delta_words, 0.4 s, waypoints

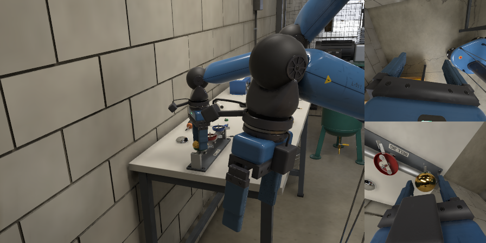R 37 438 1066, 0 100 0, 22 0 -97, 65. L 90 295 444, -15 99 -1, 66 11 74, 94. Base. Camera 524, -2 32 95, 100 6 0

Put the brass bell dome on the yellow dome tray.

R up 1 tipaway 0 close 26 L right 0 B500500500
